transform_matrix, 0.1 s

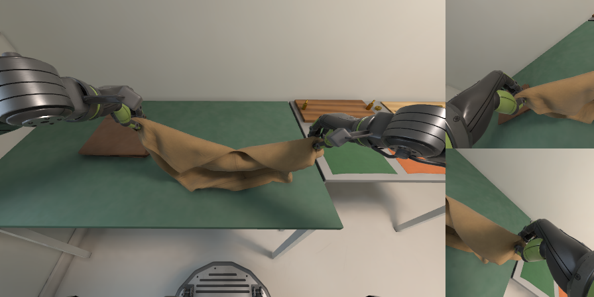R 427 -263 964, 18 2 -98, 97 13 18, 3, tips 17 45 122, 21 64 125, 4 61 125, -13 57 122, -28 59 110. L 428 213 1039, 22 1 -97, -97 0 -22, 1, tips 18 -41 123, 22 -58 127, 4 -55 126, -13 -48 122, -28 -49 109. Base. Head 0 48. Camera 100 0 1312, 67 0 -74, 0 -100 0
right matrix: -0.130 0.975 0.180 0.427 0.991 0.129 0.018 -0.263 -0.006 0.181 -0.983 0.964; gripper: 0.003; thumb: 0.017 0.045 0.122; index: 0.021 0.064 0.125; middle: 0.004 0.061 0.125; ring: -0.013 0.057 0.122; little: -0.028 0.059 0.110
left matrix: 0.001 -0.975 0.224 0.428 -1.000 0.000 0.006 0.213 -0.006 -0.224 -0.975 1.039; gripper: 0.001; thumb: 0.018 -0.041 0.123; index: 0.022 -0.058 0.127; middle: 0.004 -0.055 0.126; ring: -0.013 -0.048 0.122; little: -0.028 -0.049 0.109
base: 0.000 0.000 0.000
head: -0.001 0.839

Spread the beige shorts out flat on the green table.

right matrix: -0.139 0.971 0.196 0.439 0.990 0.136 0.028 -0.263 0.001 0.198 -0.980 0.948; gripper: 0.000; thumb: 0.019 0.069 0.109; index: 0.021 0.049 0.120; middle: 0.004 0.051 0.121; ring: -0.013 0.057 0.121
left matrix: 0.001 -0.973 0.231 0.441 -1.000 0.001 0.006 0.213 -0.006 -0.231 -0.973 1.022; gripper: 0.000; thumb: 0.019 -0.067 0.110; index: 0.020 -0.037 0.118; middle: 0.005 -0.046 0.122
